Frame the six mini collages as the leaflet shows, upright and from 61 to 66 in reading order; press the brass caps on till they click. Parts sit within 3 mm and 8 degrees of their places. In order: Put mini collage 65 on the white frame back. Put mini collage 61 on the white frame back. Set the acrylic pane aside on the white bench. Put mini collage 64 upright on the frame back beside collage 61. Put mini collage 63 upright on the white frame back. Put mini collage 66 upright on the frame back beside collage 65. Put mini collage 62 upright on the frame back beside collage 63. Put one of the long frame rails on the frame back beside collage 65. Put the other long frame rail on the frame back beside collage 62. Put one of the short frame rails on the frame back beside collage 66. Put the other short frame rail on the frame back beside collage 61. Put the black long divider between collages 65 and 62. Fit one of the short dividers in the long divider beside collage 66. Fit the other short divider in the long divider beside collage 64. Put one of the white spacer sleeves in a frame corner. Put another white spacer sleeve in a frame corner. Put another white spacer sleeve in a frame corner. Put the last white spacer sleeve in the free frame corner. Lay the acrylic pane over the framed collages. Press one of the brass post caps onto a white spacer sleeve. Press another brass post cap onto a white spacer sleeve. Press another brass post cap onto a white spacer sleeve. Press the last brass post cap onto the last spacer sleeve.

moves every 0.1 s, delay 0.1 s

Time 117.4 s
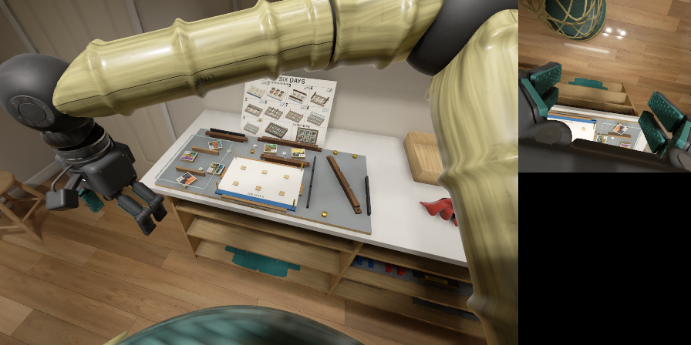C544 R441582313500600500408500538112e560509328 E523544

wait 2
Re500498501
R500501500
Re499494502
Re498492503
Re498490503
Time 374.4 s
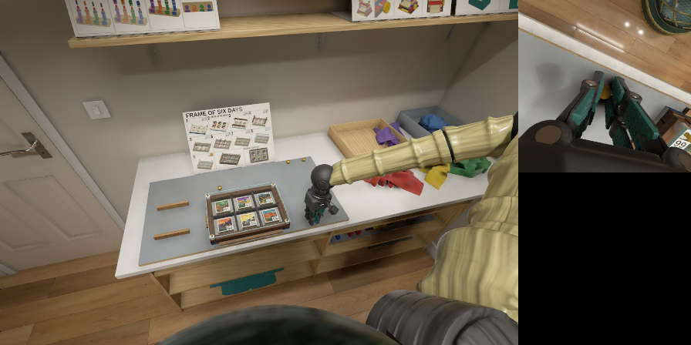C544 R555686382500600500407500464014e644557346 E476544

hold
R500491500
R499481500
R496468499
R490460496
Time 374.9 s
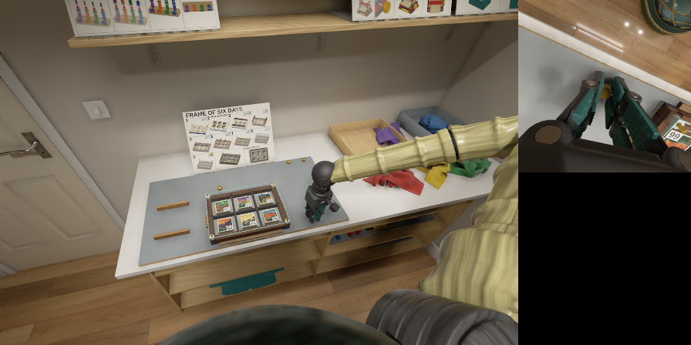C544 R555679382499600500407499464014e647556342 E476544

R478462493
R466470491e482482516
R457484489e468479529
R455496488e461481534
R462502489
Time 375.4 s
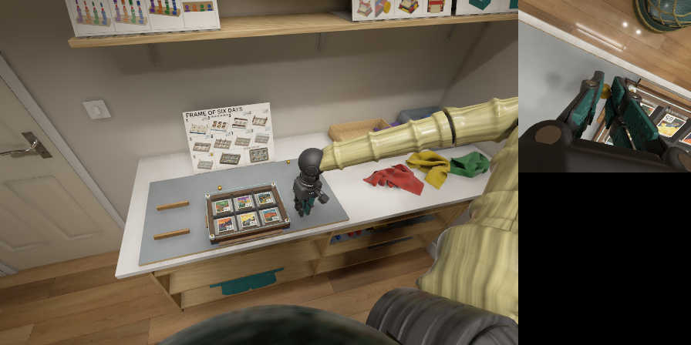C544 R535667377501600500407500464014e636546351 E476544

R471505491
R483508494
R492509498
hold
R500501500
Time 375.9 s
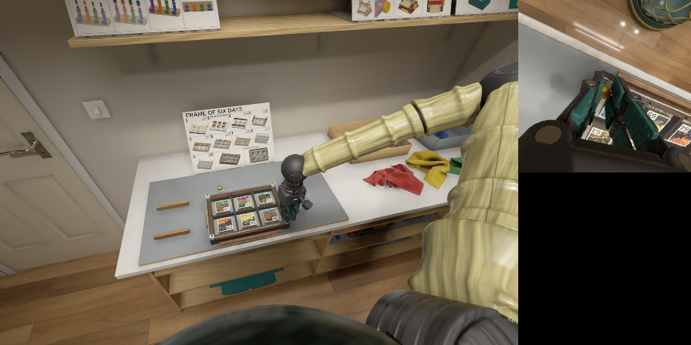C544 R529670375500600499407500464014e627545359 E476544

hold
hold
R499502499
R499505499
R499506500
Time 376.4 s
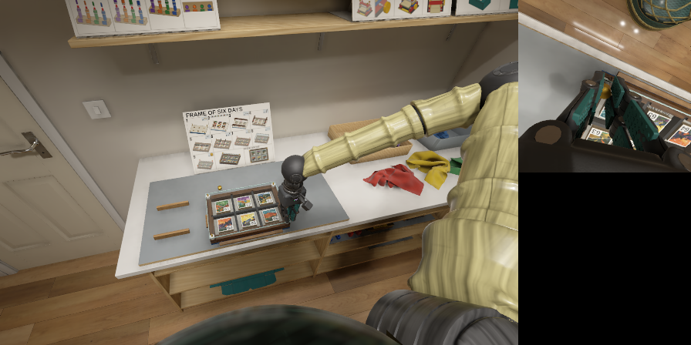C544 R529671375500600500407500464014e627545359 E476544

R500505500
R500505499
R500505499501501500500
R499506500
R499506500500500500500
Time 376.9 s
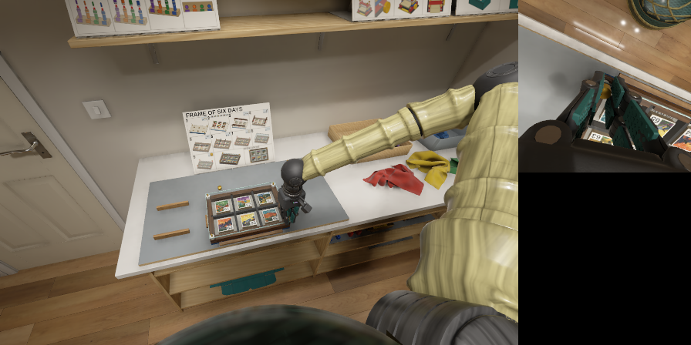C544 R529674375500600500406500465014e625546360 E476544

R499505500
R499506499
hold
R500505499
R500501499
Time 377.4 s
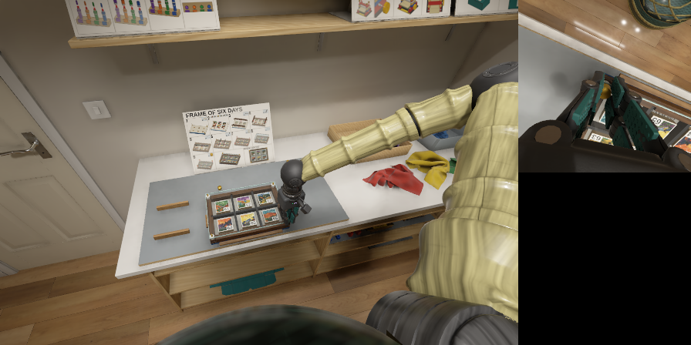C544 R529675375500600501407500464014e625546361 E476544

R500497499
hold
R499497499
hold
hold
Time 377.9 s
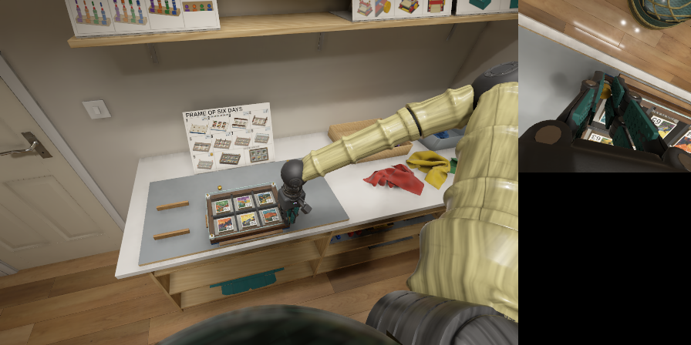C544 R529674375500600500407500464014e625546360 E476544

R499497500500500500511
hold
hold
hold
R500499500
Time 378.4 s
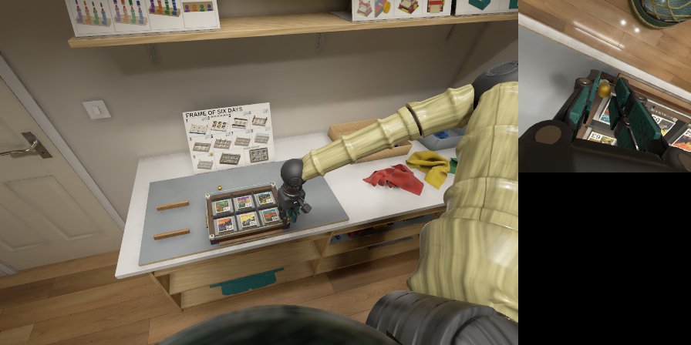C544 R529674375500600500407500464025e625545360 E476544

R500491500
R501483503500500500517e510497492
R505481517500501500500
R510485533500503500500
R514490548500504499500
